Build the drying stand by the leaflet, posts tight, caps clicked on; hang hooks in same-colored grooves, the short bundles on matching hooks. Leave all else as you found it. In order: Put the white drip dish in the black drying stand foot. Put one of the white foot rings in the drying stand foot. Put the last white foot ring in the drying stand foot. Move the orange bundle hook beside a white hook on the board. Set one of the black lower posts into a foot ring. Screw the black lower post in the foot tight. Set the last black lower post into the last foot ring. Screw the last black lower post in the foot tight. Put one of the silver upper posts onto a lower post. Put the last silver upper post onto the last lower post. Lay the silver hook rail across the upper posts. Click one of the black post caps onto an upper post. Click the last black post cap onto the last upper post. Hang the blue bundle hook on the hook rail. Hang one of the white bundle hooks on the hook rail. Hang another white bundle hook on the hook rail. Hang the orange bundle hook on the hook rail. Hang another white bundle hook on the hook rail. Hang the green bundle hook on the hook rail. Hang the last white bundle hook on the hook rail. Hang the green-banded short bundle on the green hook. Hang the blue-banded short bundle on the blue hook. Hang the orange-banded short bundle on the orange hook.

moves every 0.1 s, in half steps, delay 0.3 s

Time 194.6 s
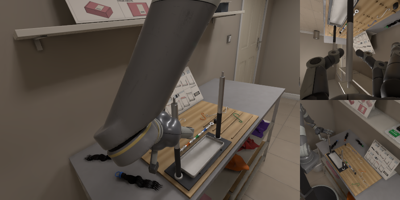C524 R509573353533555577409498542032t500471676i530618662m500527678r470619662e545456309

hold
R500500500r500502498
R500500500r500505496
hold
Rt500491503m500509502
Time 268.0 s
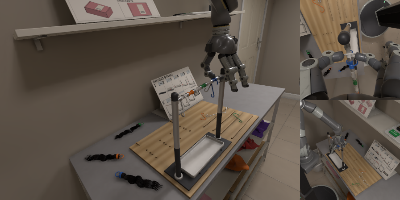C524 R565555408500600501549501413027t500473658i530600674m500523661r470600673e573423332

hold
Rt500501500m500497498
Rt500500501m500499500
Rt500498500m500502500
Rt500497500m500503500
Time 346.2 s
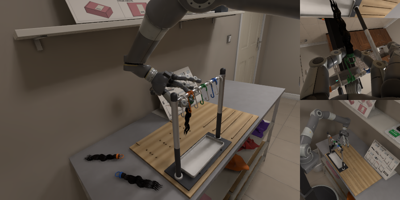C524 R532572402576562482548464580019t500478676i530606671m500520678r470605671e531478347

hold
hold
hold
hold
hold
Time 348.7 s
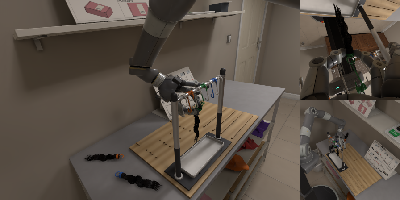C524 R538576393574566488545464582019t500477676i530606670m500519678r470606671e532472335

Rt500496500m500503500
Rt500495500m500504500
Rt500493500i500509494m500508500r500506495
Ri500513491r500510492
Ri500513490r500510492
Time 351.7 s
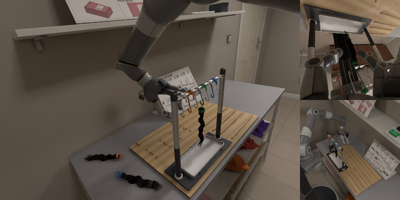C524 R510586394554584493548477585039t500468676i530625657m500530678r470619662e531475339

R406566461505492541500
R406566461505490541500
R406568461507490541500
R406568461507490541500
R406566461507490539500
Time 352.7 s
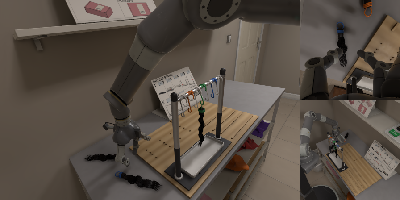C524 R459622373490599505540499592039t500468676i530625657m500530678r470619662e528488328

R486508496
hold
hold
hold
hold
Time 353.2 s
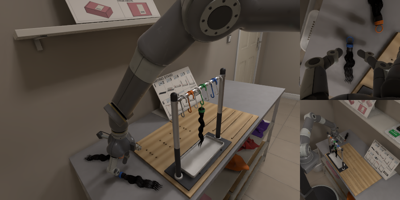C524 R454626371481598507537500593039t500468676i530625657m500530678r470619662e528491327

R500522502
R498544502
R497552504
R496544503
R498532502
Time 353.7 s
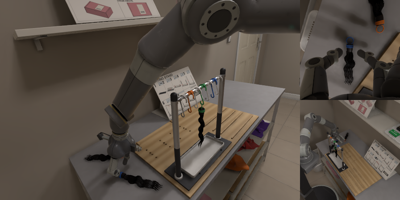C524 R454631371481598507538500593039t500468676i530625657m500530678r470619662e527495328

R500520500
hold
R500502500
Rt500499500
hold
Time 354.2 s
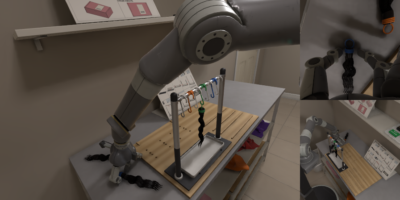C524 R453639372481598507537500593039t500468676i530625657m500530678r470619662e526502330

Rt500504500m500496500
Rt500512500m500488500
Rm500488500
Rt500513500m500488500
Rt500503499i500499501m500496499
Rt500504498i500495504m500493497r500503497
Rt500506497i500493506m500488495r500499501
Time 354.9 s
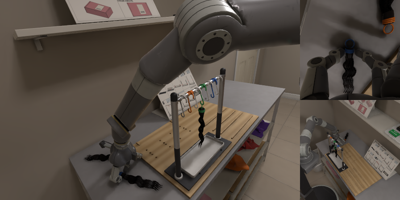C524 R453639372481598507537501593021t500477676i530625657m500520678r470619662e526502330

Rt500507497i500493506r500495504
Rt500508498i500492506r500494505
Ri500492506r500493505
Ri500492506m500489496r500492505
Ri500492505r500494504
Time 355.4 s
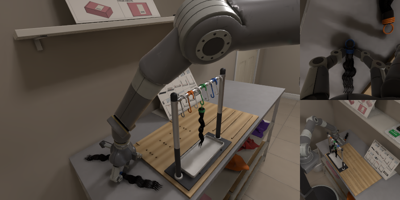C524 R453639372481598508537500593017t500478675i530617663m500518678r470617664e526502330

Ri500492505
R500498500i500492505
R502482498i500492505
R502462498
R504450499
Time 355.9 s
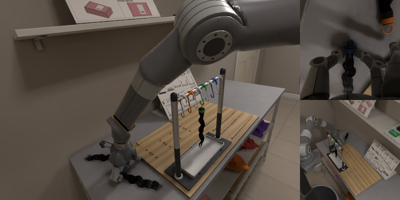C524 R453639372481598508537499593016t500479676i530606671m500518678r470608670e526502330

R506448499500498500500
R506448499e508458483
R506450499e508460489
R508452501500496498500e509460495
R511454506498494498500e508462499
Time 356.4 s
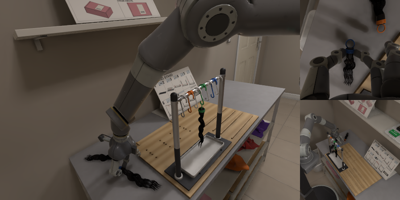C524 R454626371480598508537500593016t500479676i530599675m500518678r470604673e528490327

R515456506498492498500e510460501
R515458506499490496500e511460506
R517462506499488496500
R521462511499486496500
R526458514497480496500
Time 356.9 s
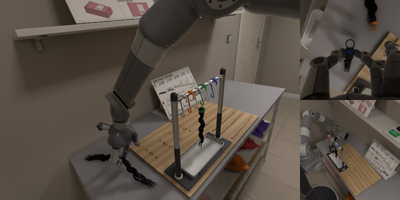C524 R458613372481598506531500595016t500479676i530599675m500518678r470604673e530478327

R536454519495474493500
R553448529493460491500
R569444539491446491500
R582446549487436492500
R592450554483428492500
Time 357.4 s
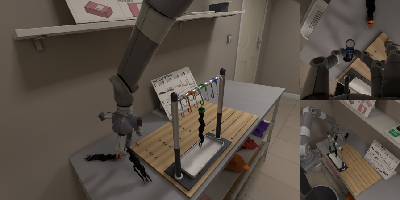C524 R465603376485599500512502599016t500479676i530599675m500518678r470604673e535464336

R595458559481424493500
R595464559478422497500
R597470559474422501500
R599476561473424505500
R599482563471426508500
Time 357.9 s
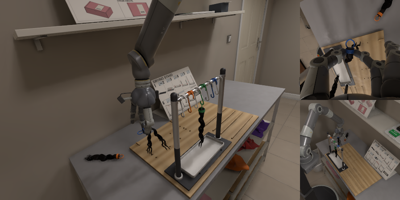C524 R489589389496598481449515585016t500479676i530599675m500518678r470604673e547450362

R597488563470428512500
R595490563468430514500e541524586
R595484563465432518500e542528582
R591474562463434521500
R580460563463436523500
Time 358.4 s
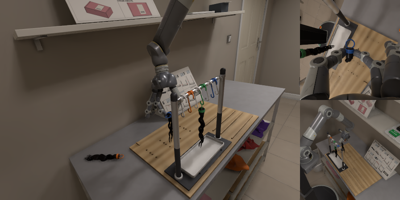C524 R519583407511590457404520517016t500479676i530599675m500518678r470604673e560451388

R571452558465440524500
R559450546469450522500
R546458530473462519500
R535478509480476512500
R528494490489488505500
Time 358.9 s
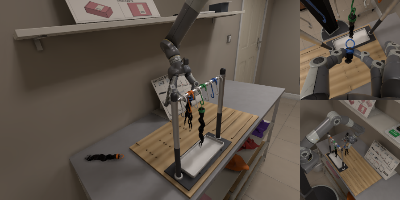C524 R539573421521578441408496462016t500479676i530599675m500518678r470604673e574456405

R521502479
R513504476498498500500
R508504485
hold
hold
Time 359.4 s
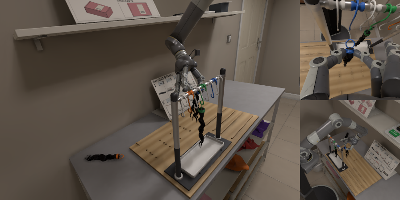C524 R548569420525572435416483449016t500479676i530599675m500518678r470604673e578455407

hold
hold
hold
hold
hold
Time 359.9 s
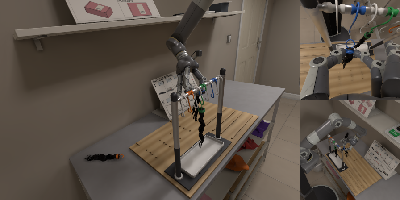C524 R548569419525572435416483449016t500479676i530599675m500518678r470604673e578454407

hold
hold
hold
hold
hold
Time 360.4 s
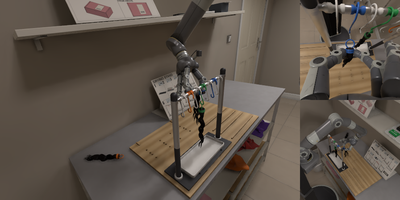C524 R548569419525572435416483449016t500479676i530599675m500518678r470604673e578454407

hold
hold
hold
hold
hold
